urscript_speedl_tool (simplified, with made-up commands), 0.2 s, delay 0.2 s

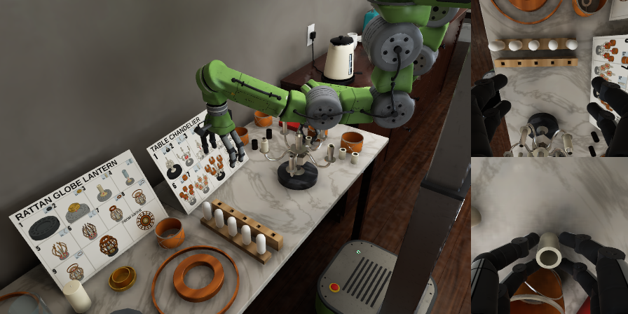R 280 886 1333, 0 100 0, -94 0 35, 22, tips 18 -19 147, 18 19 147, -18 19 147, -18 -19 147. L -87 596 847, 0 100 0, -72 0 69, 100, tips 18 58 147, 18 -58 147, -18 -58 147, -18 58 147. Base. Camera 923, -5 58 81, 100 8 0

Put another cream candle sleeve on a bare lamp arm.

right: speedl(in_tool([0.000, 0.000, 0.000, 0.00, 0.00, 0.00]), a=5)
right: rq_move(223)
right: set_thumb([0.000, 0.020, 0.000])
right: set_index([0.000, -0.020, 0.000])
right: set_middle([0.000, -0.020, 0.000])
right: set_ring([0.000, 0.020, 0.000])
left: speedl(in_tool([0.000, 0.000, 0.000, 0.00, 0.00, 0.00]), a=5)
left: rq_move(52)
left: set_thumb([0.000, 0.000, 0.000])
left: set_index([0.000, 0.000, 0.000])
left: set_middle([0.000, 0.000, 0.000])
left: set_ring([0.000, 0.000, 0.000])
set_base([0.000, 0.000, 0.00])
